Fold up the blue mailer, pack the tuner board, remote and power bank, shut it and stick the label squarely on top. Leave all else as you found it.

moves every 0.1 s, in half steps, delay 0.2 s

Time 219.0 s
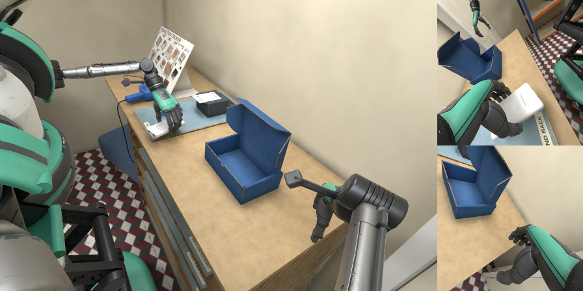C538 R562608323500600500542500591075t515502624i521591625m504592625r487592621l473592608e502557234 L457626433502600499427502568062t515493624i521415625m504416625r487416622l473419609e360581433

L562470437500462497500
L565470442498462499500
L569470445498460499500
L572472448498460499500t499469495i500516499m501509499
L572474450500462497500
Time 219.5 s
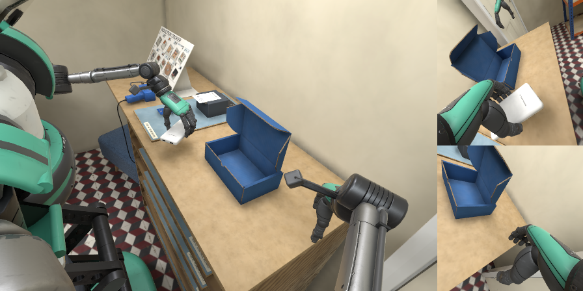C538 R562608323500600500542500591075t515502624i521591625m504592625r487592621l473592608e502557234 L472619416503600499408503540062t515493625i521415625m504416625r487416622l473419609e368586432

L572474453501462498500
L572476456500460500500
L576478459498460499500
L579482461498462499500
L580486462500462500500
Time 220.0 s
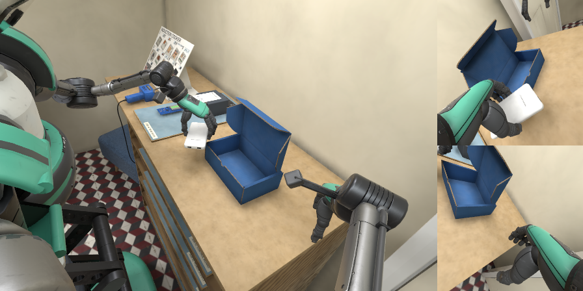C538 R562608323500600500542500591075t515502624i521591625m504592625r487592621l473592608e502557234 L493612402503600500400503503062t514492624i521415625m504415626r488415622l473419609e395596427

L579490464500462500500
L578498465501462498500t502470495m500510498
L577510470500462500500
L577528473500462500500
L563552480499466502500
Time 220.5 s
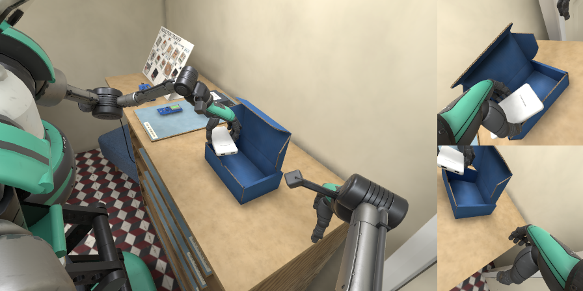C538 R562608323500600500542500591075t515502624i521591625m504592625r487592621l473592608e502557234 L512610394503600501404503473062t514492624i521415625m504415625r488415622l473419609e415598418

L540580489499476502500
L518594500500486500500
L506590505
L502572504
L500554503
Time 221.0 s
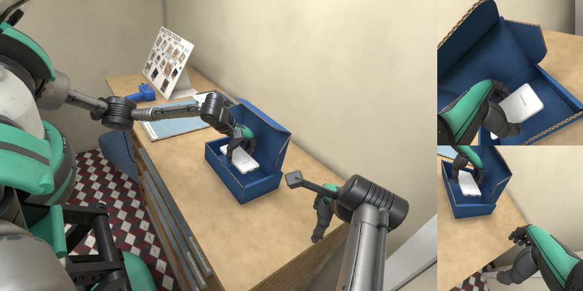C538 R562608323500600500542500591075t515502624i521591625m504592625r487592621l473592608e502557234 L525627389502600501413502450062t515492624i521415625m504415625r488415622l473419609e425601406

L500536503
L499516502
hold
hold
hold
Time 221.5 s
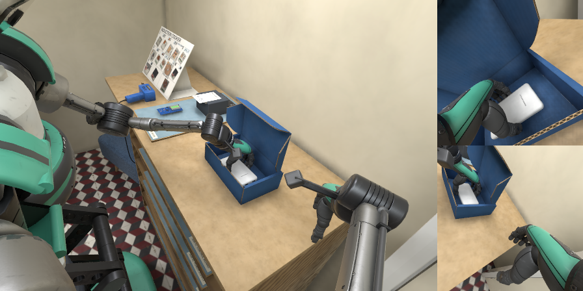C538 R562608323500600500542500591075t515502624i521591625m504592625r487592621l473592608e502557234 L526637390502600501413502450062t515492624i521415625m504415625r488415622l473419609e423603405

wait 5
L497502500
L498506499
L500510500
L500508500
L497498500
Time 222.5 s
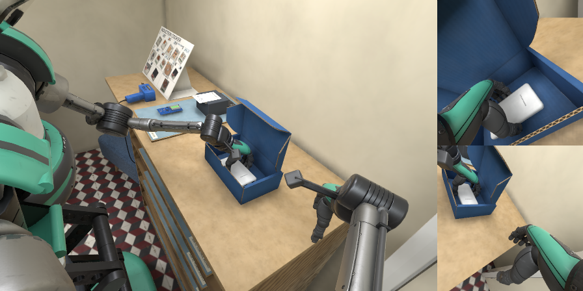C538 R562608323500600500542500591075t515502624i521591625m504592625r487592621l473592608e502557234 L526638390502600501413502450062t514493624i521415625m504415625r488415622l473419609e422604405

hold
L500498500
hold
hold
hold
Lt501481498i500510499m500506499r500503500
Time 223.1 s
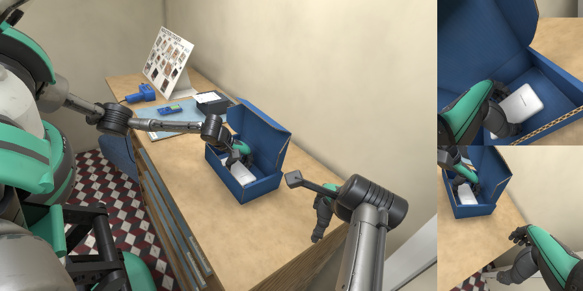C538 R562608323500600500542500591075t515502624i521591625m504592625r487592621l473592608e502557234 L525638390502600501413502450063t515493624i521415625m504415625r488415622l473419609e422604405

Lt500497500i500502500m500501500r500501500
Lt500501500i500499500m500499500r500499500l500499500
L500498500t500501500i500498500m500498500r500498500l500498500
Lt500501500i500498500m500498500r500497500l500497500
Lt500502500i500497500m500497500r500497500l500497500
Lt500506500i500494500m500494500r500494500l500494500
Lt500504500i500496500m500496500l500493499
Lt500501500
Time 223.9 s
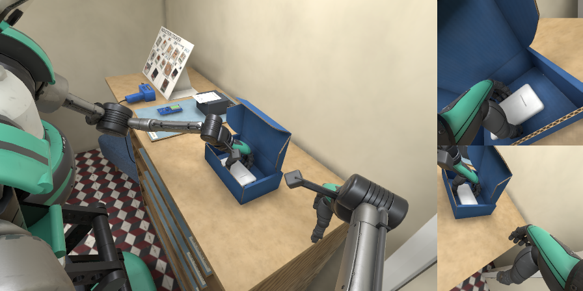C538 R562608323500600500542500591075t515502624i521591625m504592625r487592621l473592608e502557234 L525638390502600501413502450073t515498624i521410626m504410625r487411622l473413610e422604405

Ll500496499
L498488499
L497460497t500499500
L497432497
L495420496
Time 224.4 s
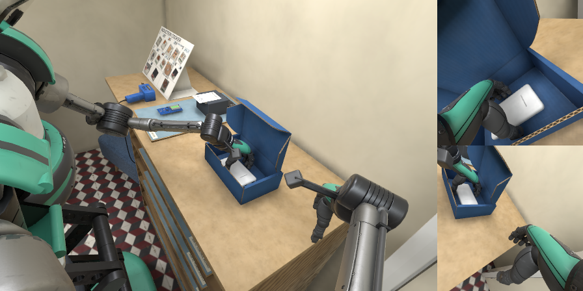C538 R562608323500600500542500591075t515502624i521591625m504592625r487592621l473592608e502557234 L525635390502600501413502450076t515499624i521408625m504408625r487408622l473407608e423603405

L490422497499500502500
L476432501
L459446505
L440468510
L426484512e449512533
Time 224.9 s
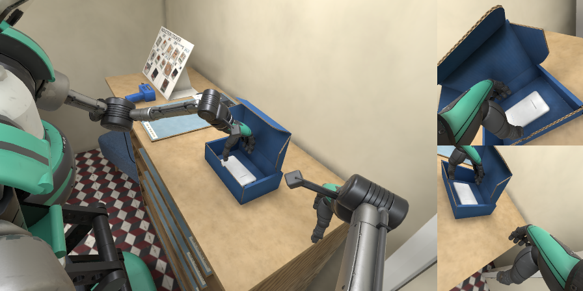C538 R562608323500600500542500591075t515502624i521591625m504592625r487592621l473592608e502557234 L521617390502600501413502450075t515499624i521408625m504408625r487408622l473407608e424600408

L420492512e441512534
L431494511
L461498507
hold
hold
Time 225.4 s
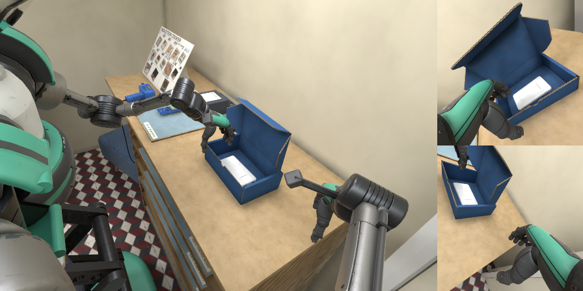C538 R562608323500600500542500591075t515502624i521591625m504592625r487592621l473592608e502557234 L505614392502600501413502450075t515499624i521408625m504408625r487408622l473407608e413602414

hold
hold
L487498523t500499500i500501500m500501500r500501500l500501500
L475498547t500497500i500502500m500503500r500502500l500502501
L463502568t500494501m500501500r500503500
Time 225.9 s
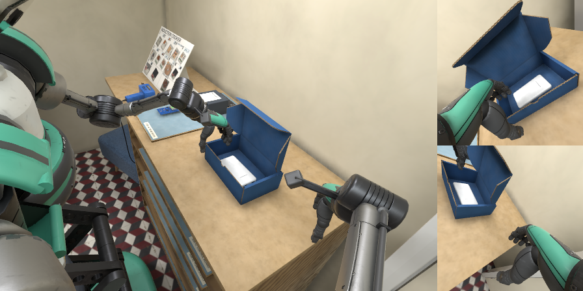C538 R562608323500600500542500591075t515502624i521591625m504592625r487592621l473592608e502557234 L504614394501600501413502450075t515498624i521408625m504409625r487408622l473407608e411602415

L459502578498500499500t501485500i500507500m500504499r500504500l500503501
L461496582t500497500i500504500m500503500
L467490584t500490499i500506500m500504500r500504500l500504501
L479486586t500503500i500501500
L488486591500500503500t500501500i500502500m500502500l500503500
